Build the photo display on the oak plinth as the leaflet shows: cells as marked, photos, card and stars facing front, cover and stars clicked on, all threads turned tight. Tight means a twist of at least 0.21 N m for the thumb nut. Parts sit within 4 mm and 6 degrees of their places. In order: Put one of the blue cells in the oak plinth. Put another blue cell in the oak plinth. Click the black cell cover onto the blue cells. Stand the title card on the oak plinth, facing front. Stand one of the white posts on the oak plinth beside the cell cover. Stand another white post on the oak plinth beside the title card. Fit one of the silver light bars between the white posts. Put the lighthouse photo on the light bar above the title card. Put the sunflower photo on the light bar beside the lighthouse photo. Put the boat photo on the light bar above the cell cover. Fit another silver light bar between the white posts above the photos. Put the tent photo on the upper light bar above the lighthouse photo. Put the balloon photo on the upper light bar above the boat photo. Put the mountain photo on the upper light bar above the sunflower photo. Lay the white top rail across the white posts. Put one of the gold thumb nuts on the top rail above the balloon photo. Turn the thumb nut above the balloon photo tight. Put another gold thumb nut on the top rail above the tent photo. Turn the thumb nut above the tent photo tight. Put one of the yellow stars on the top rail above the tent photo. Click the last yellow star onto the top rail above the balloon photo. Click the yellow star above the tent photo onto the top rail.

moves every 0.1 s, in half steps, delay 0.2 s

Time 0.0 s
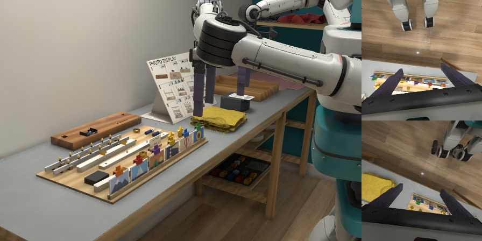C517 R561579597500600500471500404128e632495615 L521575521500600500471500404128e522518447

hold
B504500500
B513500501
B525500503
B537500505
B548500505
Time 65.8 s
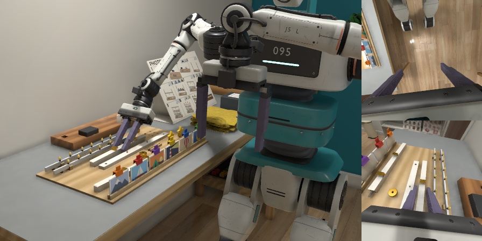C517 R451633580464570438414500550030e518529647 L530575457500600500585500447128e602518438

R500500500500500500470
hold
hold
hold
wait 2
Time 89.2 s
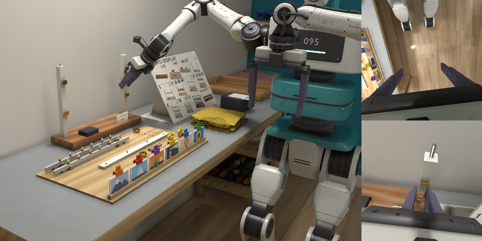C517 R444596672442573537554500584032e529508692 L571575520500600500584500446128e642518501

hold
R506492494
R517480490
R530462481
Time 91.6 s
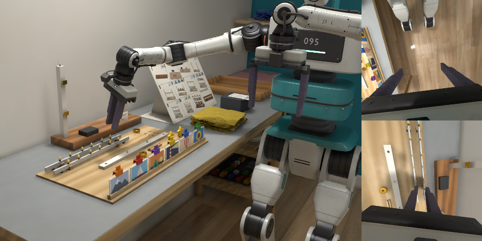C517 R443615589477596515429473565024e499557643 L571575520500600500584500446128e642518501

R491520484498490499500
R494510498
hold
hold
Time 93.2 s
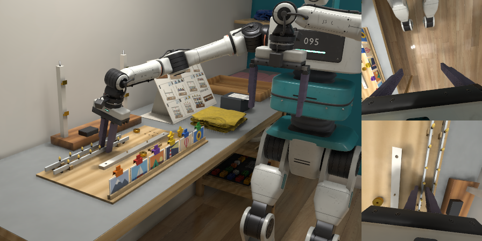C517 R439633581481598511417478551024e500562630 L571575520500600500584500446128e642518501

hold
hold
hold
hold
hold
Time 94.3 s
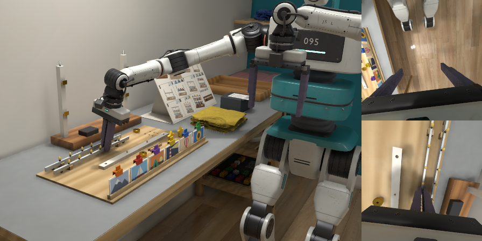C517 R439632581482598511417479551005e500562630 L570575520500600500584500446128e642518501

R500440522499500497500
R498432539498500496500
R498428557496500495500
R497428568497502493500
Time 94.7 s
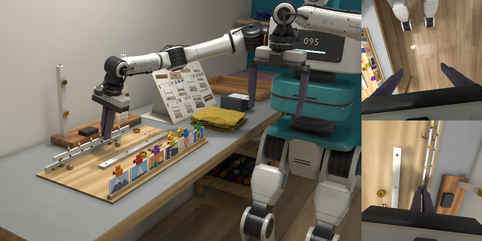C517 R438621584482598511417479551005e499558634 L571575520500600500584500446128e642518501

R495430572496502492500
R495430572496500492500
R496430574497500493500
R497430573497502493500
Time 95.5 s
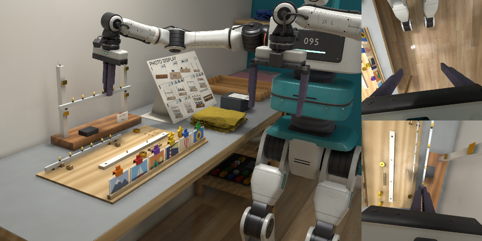C517 R437589615492600505416490553005e499544656 L571575520500600500584500446128e642518501

R497446558499502494500
R498460542499502497500
R498466535499500497500e499482504
R497468537499500497500e502470508 Le499496502
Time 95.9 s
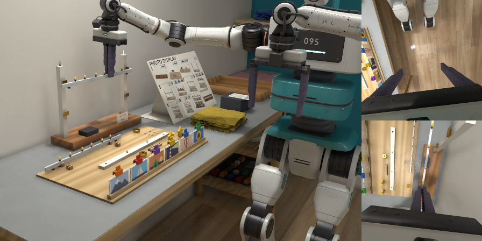C517 R436575630497600502416496554005e500538660 L571575520500600500584500446128e642518501

R497476544498502496500e507474512
R496490548498502496500e508482517 Le499500502
R496532534
R499572516498500499500
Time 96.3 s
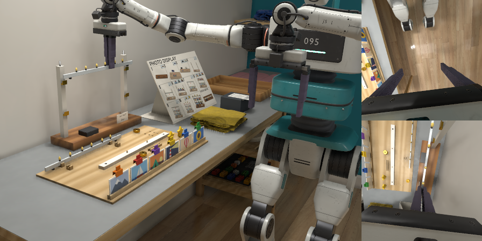C517 R436570640500600501416499554005e501533662 L571575520500600500584500446128e643518501

R498590506
R495588504
R489578505
R486564507
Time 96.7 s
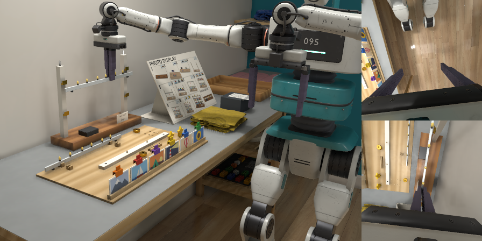C517 R435586642500600501416500554005e503535668 L571575520500600500584500446128e643518502

R488544507
R492526504
R496512502
hold
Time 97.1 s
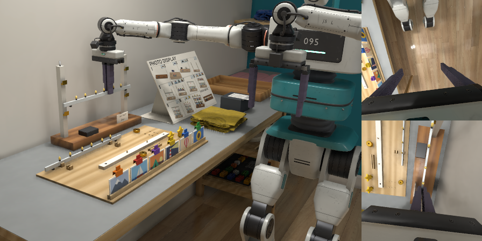C517 R433599644500600500416500554005e503536668 L571575520500600500584500446128e643518501

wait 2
R499500502
R495504504
R494508506
R494512506500498500500
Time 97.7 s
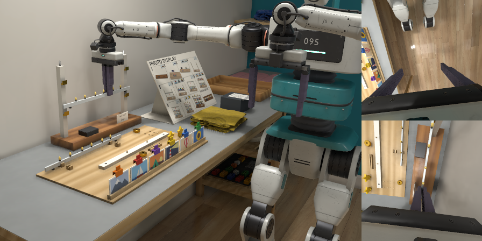C517 R432599644500600500416500554005e503536668 L571575520500600500584500446128e643518502

R495516504
R497518501
R497516501
R499514502
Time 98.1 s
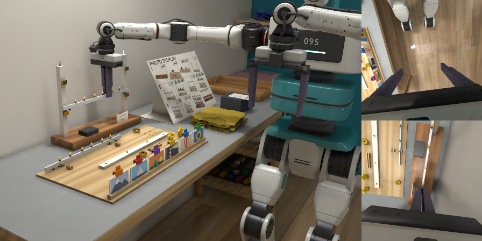C517 R431602645500600500416500554005e503537667 L571575520500600500584500446128e643518501

R500510500
hold
R500502500
hold
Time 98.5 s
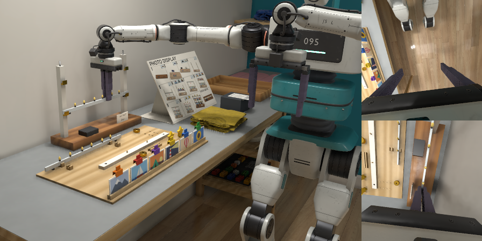C517 R431605645500600500416500554005e503537667 L571575520500600500584500446128e643518501

R500500500
hold
R500500500500500500515
hold
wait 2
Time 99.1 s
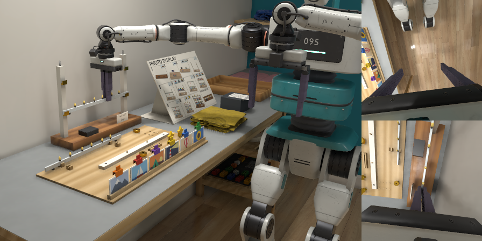C517 R431605645500600500416500554005e503537667 L571575520500600500584500446128e643518501

hold
hold
hold
R500488500
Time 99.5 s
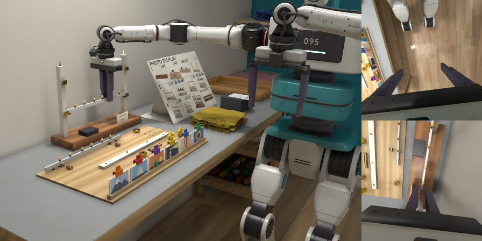C517 R431605645500600500416500554020e503537667 L571575520500600500584500446128e643518501

R502474497500500500503
R511454488
R523442477
R539452456
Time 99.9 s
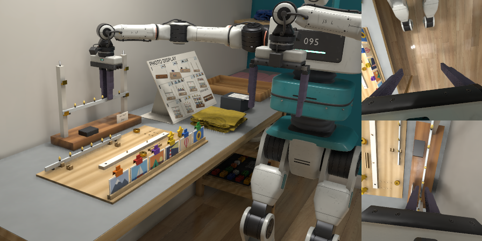C517 R431603645500600500416500554020e503537667 L571575520500600500584500446128e643518501

R552472441
R562492431
R568506425
R569514423
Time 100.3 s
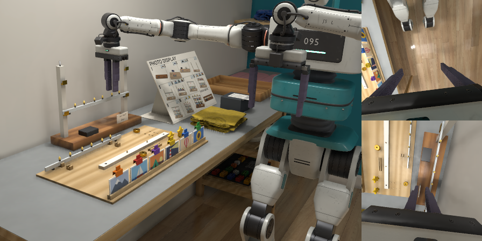C517 R441592634499600500416499554023e505535672 L571575520500600500584500446128e643518502

R569518423
R570518422499498497500
R567516422
R567516422
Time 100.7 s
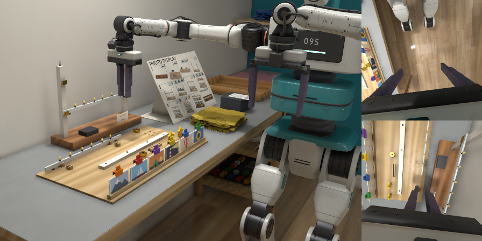C517 R456595617499600500416499553023e505535672 L571575520500600500584500446128e643518502

R569516423
R568516425
R566516424e481508463
R567516422e481506456
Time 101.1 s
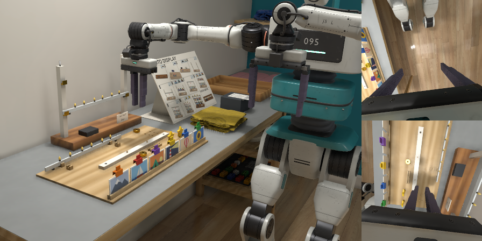C517 R471599600500600500415500553023e502538666 L571575520500600500584500446128e643518502

R569514423
R568516425500498500500
R565516426
R559520434
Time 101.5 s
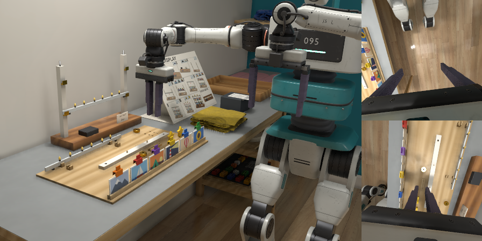C517 R486602583500600501415500553023e498540654 L571575520500600500584500446128e643518501

R549522446498500499500
R530520467
R513516485
hold
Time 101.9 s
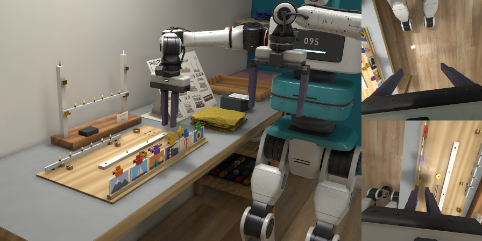C517 R497607569500600500415500552023e496543644 L571575520500600500584500446128e643518501

R500502500
hold
hold
R500506500
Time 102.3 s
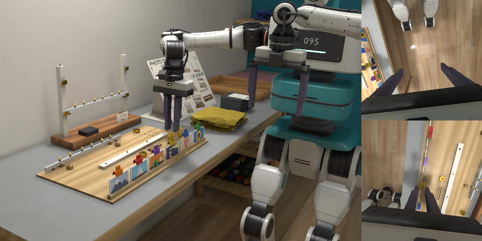C517 R498608568500600500415500552023e496544643 L571575520500600500584500446128e643518501

R500512500
R500522500500498500500
R499528502
R499530502
R500526500
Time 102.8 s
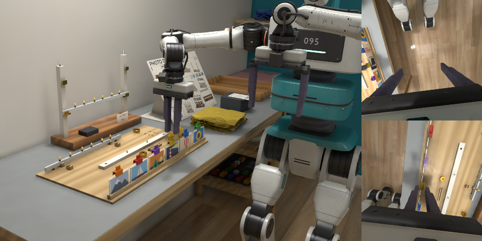C517 R498612568500600500414500552023e497545643 L571575520500600500584500446128e643518501

R500516500
R500508500
R500504500
hold
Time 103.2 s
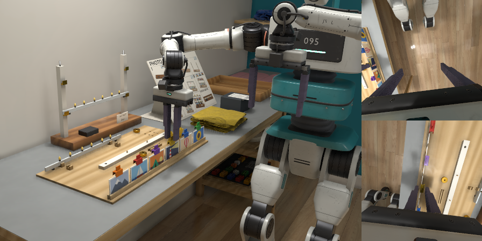C517 R498616569500600500414500552023e497546644 L571575520500600500584500446128e643518501

hold
R500500500500500500477
hold
hold
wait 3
